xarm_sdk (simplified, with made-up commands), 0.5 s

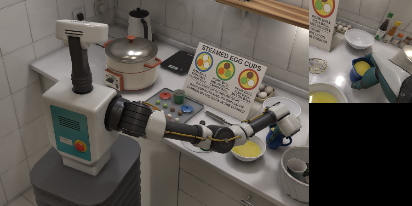R 552 -583 52, 11 36 -93, 96 -27 0, 64, tips 16 6 126, 21 83 125, 4 86 125, -13 82 121, -28 86 110. Base. Camera -918 -687 1236, 73 34 -59, 42 -91 0
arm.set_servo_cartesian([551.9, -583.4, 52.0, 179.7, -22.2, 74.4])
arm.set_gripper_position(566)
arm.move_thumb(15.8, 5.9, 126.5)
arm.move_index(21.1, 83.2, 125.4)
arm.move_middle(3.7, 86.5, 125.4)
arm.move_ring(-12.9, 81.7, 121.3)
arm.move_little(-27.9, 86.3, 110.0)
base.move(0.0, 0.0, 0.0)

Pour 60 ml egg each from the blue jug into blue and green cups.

arm.set_servo_cartesian([550.8, -583.3, 69.1, 180.2, -21.9, 74.3])
arm.set_gripper_position(437)
arm.move_thumb(16.3, 38.8, 122.6)
arm.move_index(20.3, 60.1, 121.4)
arm.move_middle(4.0, 72.5, 123.2)
arm.move_ring(-12.0, 74.3, 120.4)
arm.move_little(-27.3, 88.2, 109.8)
base.move(-0.1, 0.1, 0.0)
